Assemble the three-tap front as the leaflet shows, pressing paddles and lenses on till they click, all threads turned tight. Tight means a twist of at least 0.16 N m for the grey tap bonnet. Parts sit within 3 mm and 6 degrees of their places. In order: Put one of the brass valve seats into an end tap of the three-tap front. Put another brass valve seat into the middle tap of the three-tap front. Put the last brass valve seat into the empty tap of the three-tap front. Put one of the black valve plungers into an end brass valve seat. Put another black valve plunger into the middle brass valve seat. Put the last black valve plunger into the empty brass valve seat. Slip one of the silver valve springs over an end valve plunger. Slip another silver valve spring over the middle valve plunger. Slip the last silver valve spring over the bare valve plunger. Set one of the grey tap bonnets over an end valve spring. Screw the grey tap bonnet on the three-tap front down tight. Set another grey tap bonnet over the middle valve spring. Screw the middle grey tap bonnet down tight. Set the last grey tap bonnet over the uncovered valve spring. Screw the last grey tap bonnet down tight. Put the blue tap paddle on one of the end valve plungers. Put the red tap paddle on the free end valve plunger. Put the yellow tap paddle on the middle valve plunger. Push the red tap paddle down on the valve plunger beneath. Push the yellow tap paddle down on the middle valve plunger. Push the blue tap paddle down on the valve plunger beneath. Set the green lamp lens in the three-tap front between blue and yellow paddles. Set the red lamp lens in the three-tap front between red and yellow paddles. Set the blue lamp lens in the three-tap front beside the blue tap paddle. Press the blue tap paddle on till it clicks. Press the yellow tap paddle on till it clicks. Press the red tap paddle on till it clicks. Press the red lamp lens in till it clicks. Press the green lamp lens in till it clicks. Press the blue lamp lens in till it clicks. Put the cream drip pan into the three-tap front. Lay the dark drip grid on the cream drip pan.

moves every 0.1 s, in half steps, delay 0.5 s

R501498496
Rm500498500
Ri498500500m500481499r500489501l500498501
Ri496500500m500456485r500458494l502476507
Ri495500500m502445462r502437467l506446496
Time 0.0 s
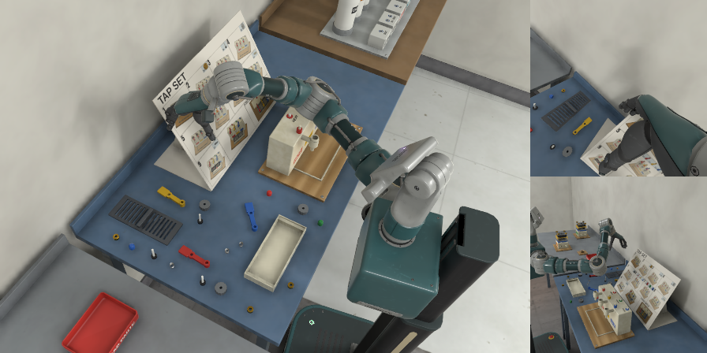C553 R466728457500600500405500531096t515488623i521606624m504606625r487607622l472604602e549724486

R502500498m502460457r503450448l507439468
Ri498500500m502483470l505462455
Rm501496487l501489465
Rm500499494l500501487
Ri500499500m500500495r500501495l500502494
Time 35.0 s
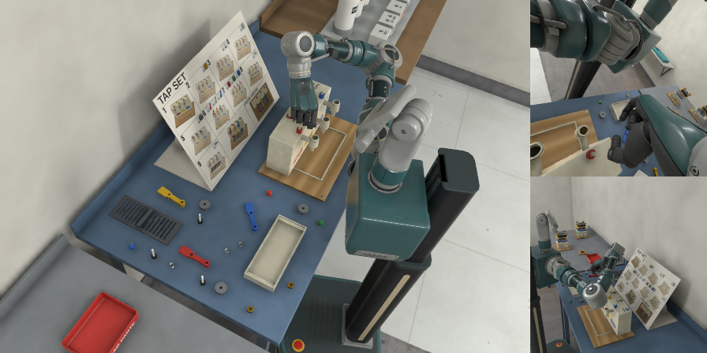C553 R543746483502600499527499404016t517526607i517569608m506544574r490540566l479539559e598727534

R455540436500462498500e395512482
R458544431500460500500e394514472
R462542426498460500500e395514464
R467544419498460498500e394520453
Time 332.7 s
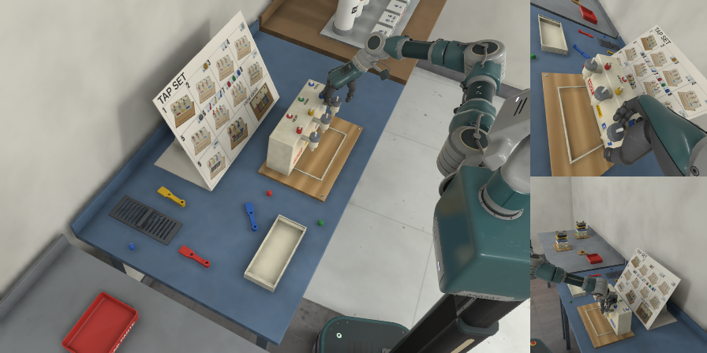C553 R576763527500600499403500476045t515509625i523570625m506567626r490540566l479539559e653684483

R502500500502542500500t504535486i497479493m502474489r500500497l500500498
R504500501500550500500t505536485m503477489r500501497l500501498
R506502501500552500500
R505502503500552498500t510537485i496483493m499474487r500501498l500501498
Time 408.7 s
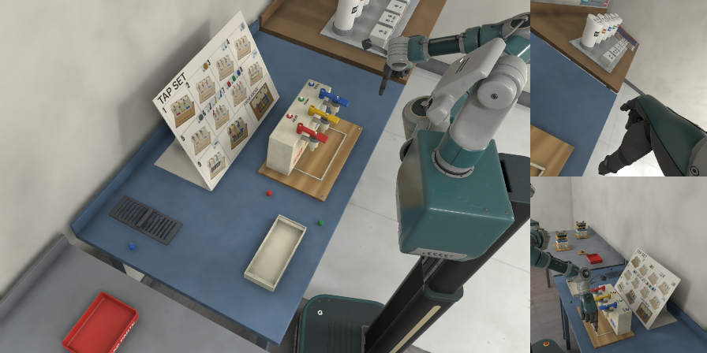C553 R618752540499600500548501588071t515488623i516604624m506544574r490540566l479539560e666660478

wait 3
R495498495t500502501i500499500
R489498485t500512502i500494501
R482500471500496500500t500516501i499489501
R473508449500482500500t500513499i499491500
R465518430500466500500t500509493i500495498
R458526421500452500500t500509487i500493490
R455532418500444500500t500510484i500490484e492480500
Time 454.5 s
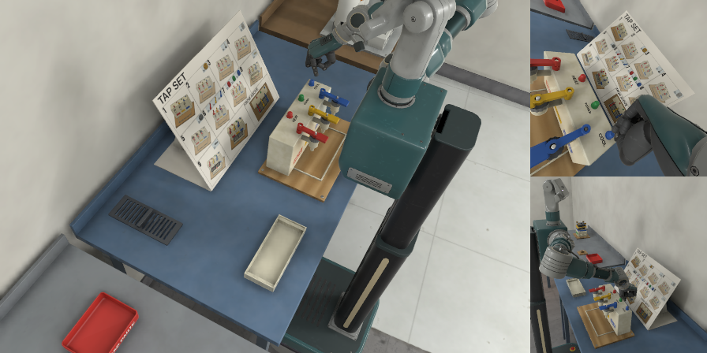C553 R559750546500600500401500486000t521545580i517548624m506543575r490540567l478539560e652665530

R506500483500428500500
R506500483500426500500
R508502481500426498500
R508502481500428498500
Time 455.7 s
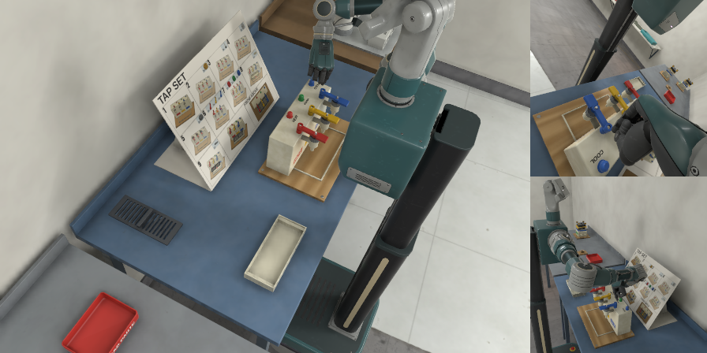C553 R563752536500600500502500400000t521545580i517548624m506543575r490540567l478539560e635682544

R500506498502500502500
R503514497
R503516497
R500514498
R500514500
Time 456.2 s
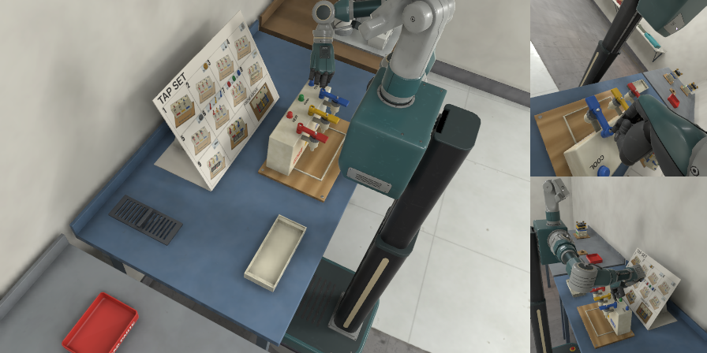C553 R564753534501600500504500400000t521545580i517548624m506543575r490540567l478539560e634683544

R500516500
R502522502i500503501
R501528506
R500532508
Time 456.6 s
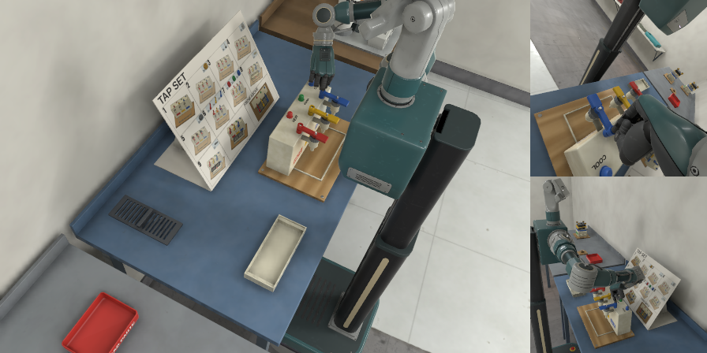C553 R564756534500600500504500400000t521545580i517546624m506543575r490540567l478539560e634683545

R502536511i499507502
Ri498508503
Ri498509503
hold
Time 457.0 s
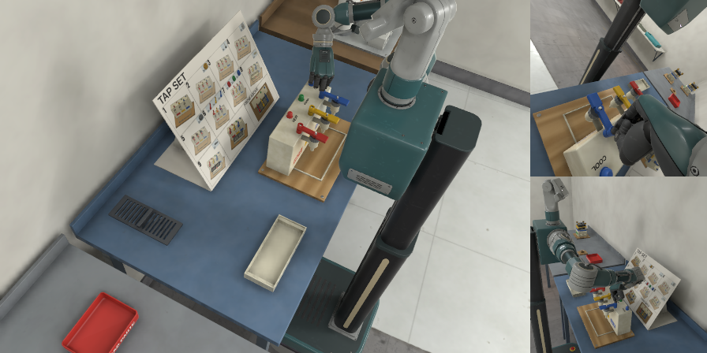C553 R564756534499600500504500400000t521544580i518544623m506543575r490540567l478539560e634683545

Ri498510503
hold
R501540513i498510503
R501542513i498512504
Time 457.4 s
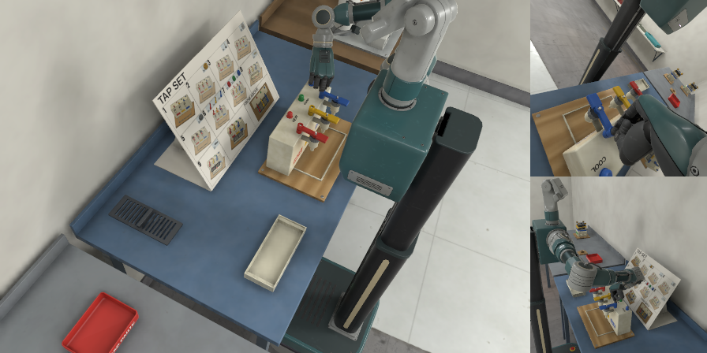C553 R564756534499600500504500400000t521544580i518543622m506543575r490540567l478539560e633683545

R501544513i497514504
Ri498510504
Ri497514504
Ri498508503
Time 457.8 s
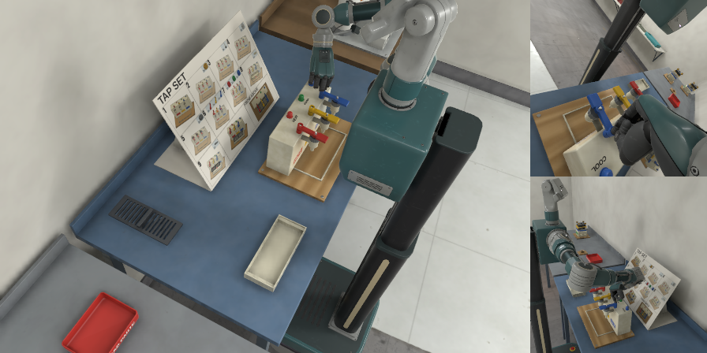C553 R564756534499600500504500400000t521544580i518544622m506543575r490540567l478539560e633683545

R501540513i498511504
R502530511i499506503
R502518509i499505503
R501508504i499501502
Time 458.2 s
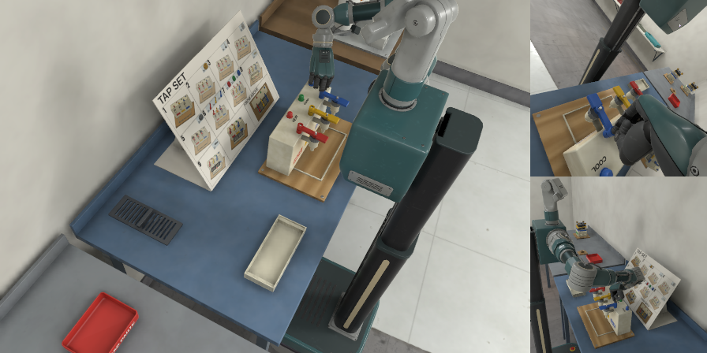C553 R564757534499600500504500400000t521544580i518544622m506543575r490540567l478539560e633684545

R500498498i500500501
R501490496i500497499
R499484494
R505486489i501497499
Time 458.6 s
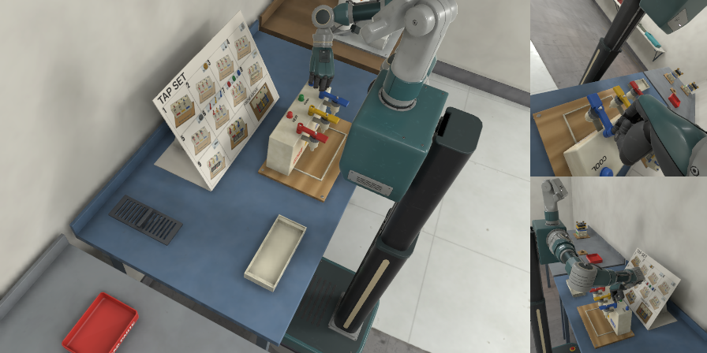C553 R564756534500600500504500400000t521544580i518546623m506543575r490540567l478539560e633683545

R507492485
R507500489i500498499
R503504495i499502501
R500508498
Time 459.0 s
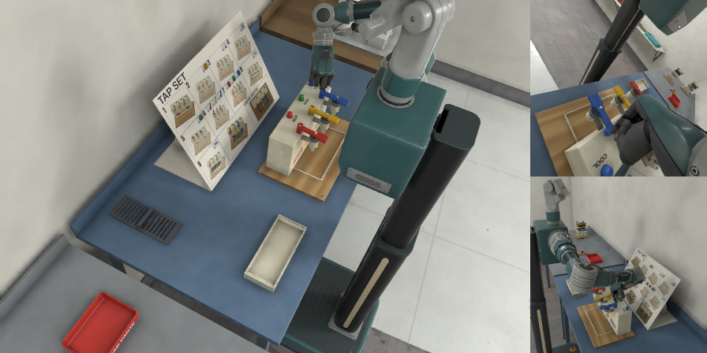C553 R564755535500600500504500400000t521544580i518545623m506543575r490540567l478539560e634683545

R500510500
R500512500i500503501
R500516500
R502522502
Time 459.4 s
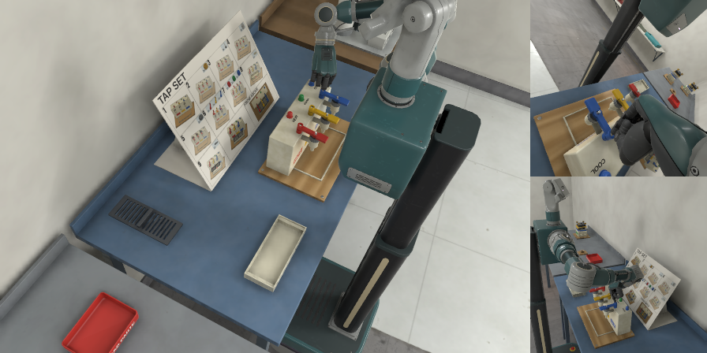C553 R565754533500600500504500400000t521544580i518543623m506543575r490540567l478539560e636682544

R501530504i499502501
R503536507
R502540511
R501542515i499506502
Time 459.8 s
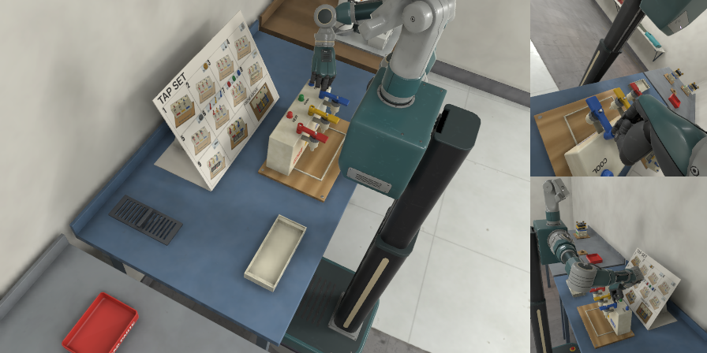C553 R565756533499600500504500400000t521544580i518545624m506543575r490540567l478539560e635682544

R500544516
Ri498510503
Ri498511504
Ri498512504
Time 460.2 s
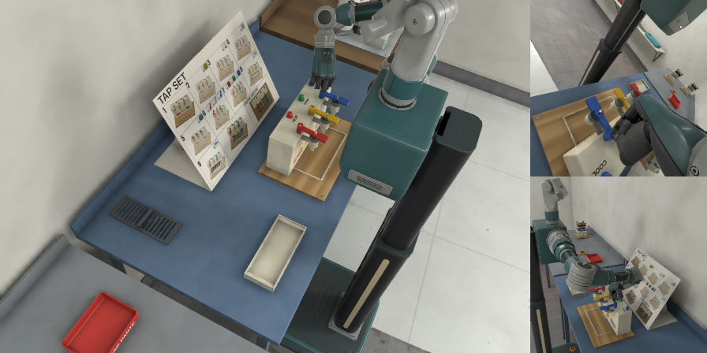C553 R565756532499600500504500400000t521544580i518542622m506543575r490540567l478539560e635682544

hold
R501542515i498512504
R500532508i498513504
R502520502
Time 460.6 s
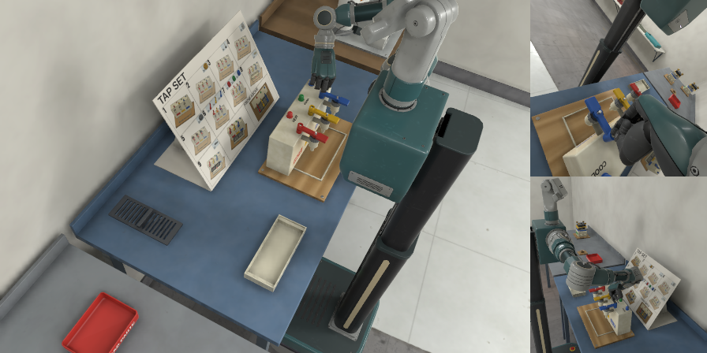C553 R565756532500600500504500400000t521544580i518542622m506543575r490540567l478539560e634683544

R502508500i498511503
R501496494i498510503
R500490492i498508502
R497484487i499505501
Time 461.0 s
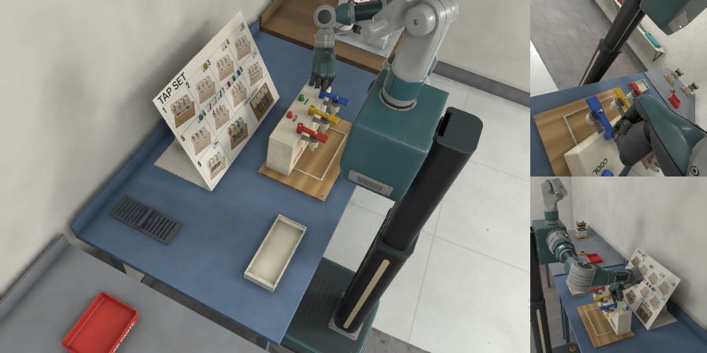C553 R565756533500600500504500400000t521544580i518545624m506543575r490540567l478539560e634683544

R490484473i501495499
R480488454i501494498
R466494433
R457498417
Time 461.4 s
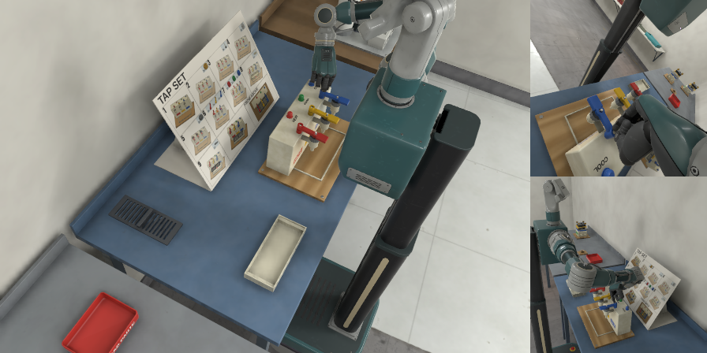C553 R565755534500600500504500400000t521544580i516556627m506543575r490540567l478539560e635682544

R462502424i500499500
R474506443
R487504468
hold
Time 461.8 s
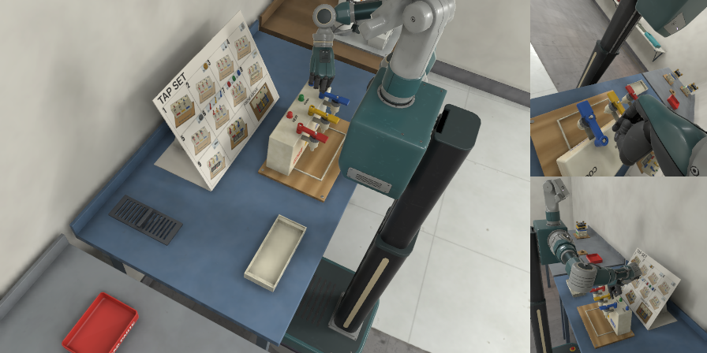C553 R561752525500600501504501400000t521544580i517549625m506543575r490540567l478539560e633683545

hold
hold
hold
R501506496
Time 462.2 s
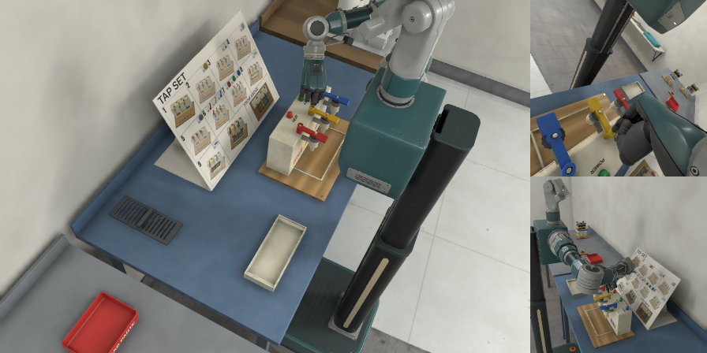C553 R555753513500600501504501400000t521544580i517548625m506543575r490540567l478539560e628687547

R501512496
R500512498
R500508498
R500512500
R500518500
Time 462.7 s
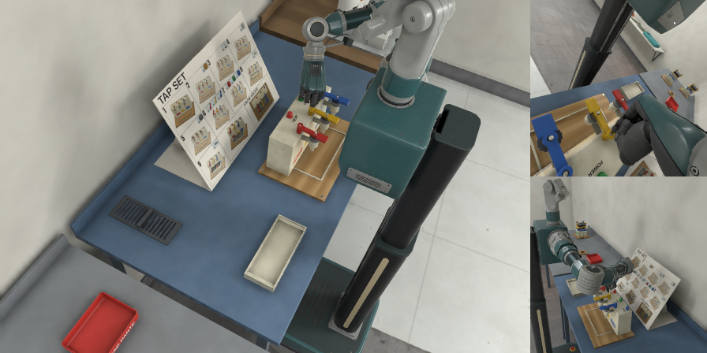C553 R555753513499600500504500400000t521544580i517548625m506543575r490540567l478539560e628687547

R501524504
R501532506i500502501
R502536511
R501542513
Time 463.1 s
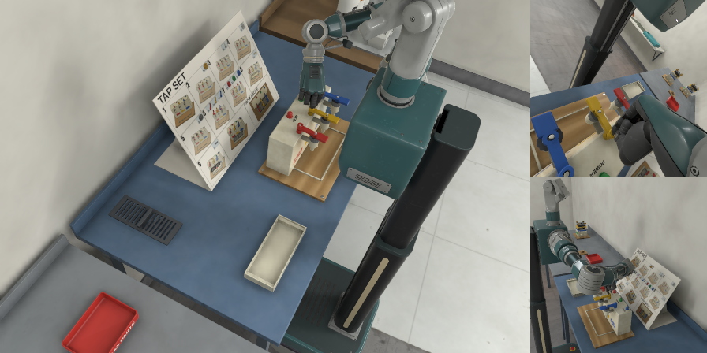C553 R555755513500600500504500400000t521544580i517548624m506543575r490540567l478539560e627688548

R501544513i499503501
R501546513
hold
Ri499504502
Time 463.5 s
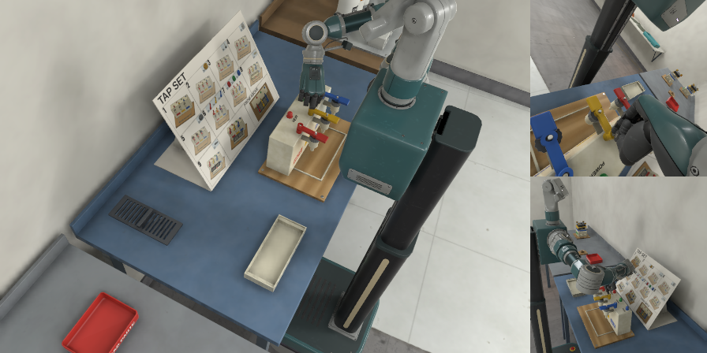C553 R555756513499600500504500400000t521544580i518545624m506543575r490540567l478539560e627688548

Ri499505502
hold
R500544516i499508503
R501532513
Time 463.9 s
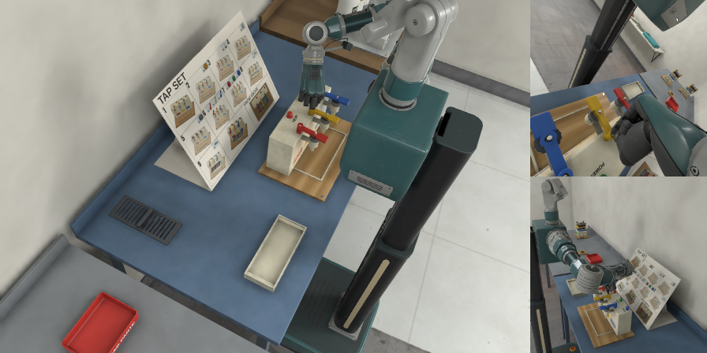C553 R555756513499600499504499400000t521544580i518544623m506543575r490540567l478539560e627688548

R502520509502500498500i499509503
R502508502i499508502
R503498497i499507502
R501490494
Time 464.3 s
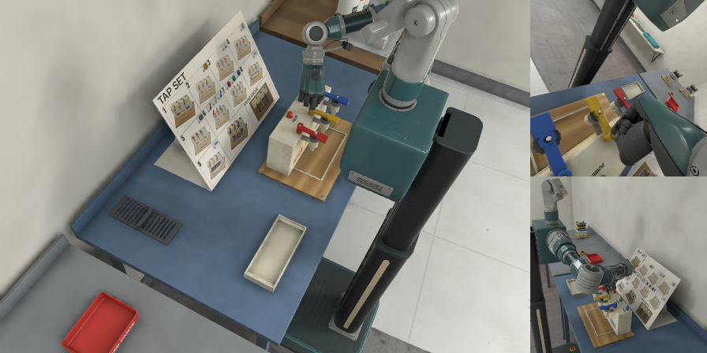C553 R555756512499600499504499400000t521544580i518544623m506543575r490540567l478539560e627688548

R498484489
R490484473i500498499
R480488454i500496499
R466494431e454516514
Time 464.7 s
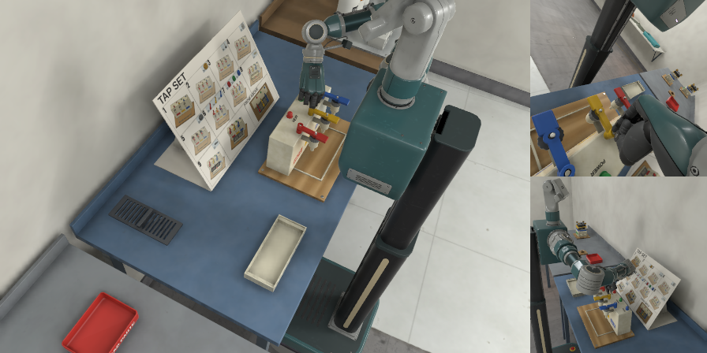C553 R555756514499600500504500400000t521544580i517549625m506543575r490540567l478539560e627688548

R459498417
R462502424500500500500
R472508442
R487510468
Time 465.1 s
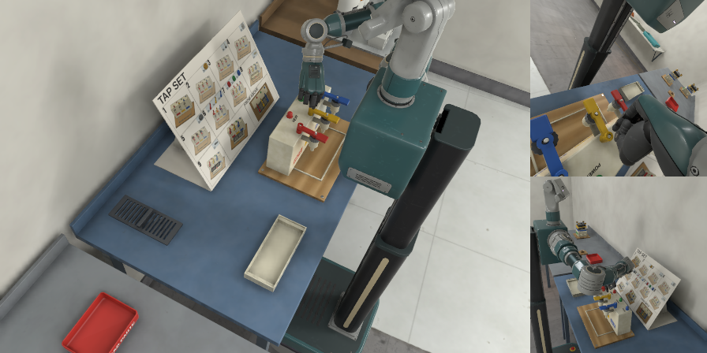C553 R553753509500600500504500400000t521544580i517548625m506543575r490540567l478539560e625689548

R499510487
R503510497
R502510498
R500512500
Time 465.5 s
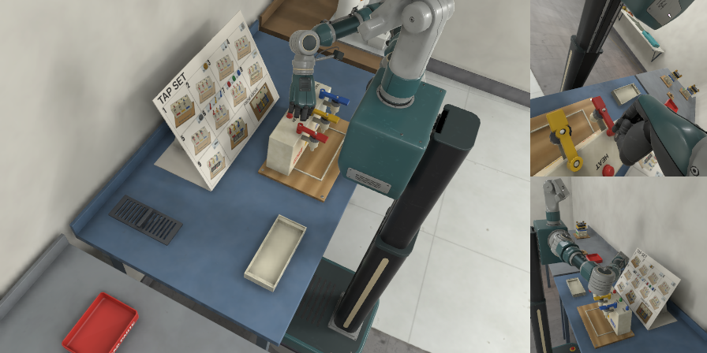C553 R545753494500600500504500400000t521544580i517548625m506543575r490540567l478539560e612694551

R500516502
R499524504
R501532506
R500536510
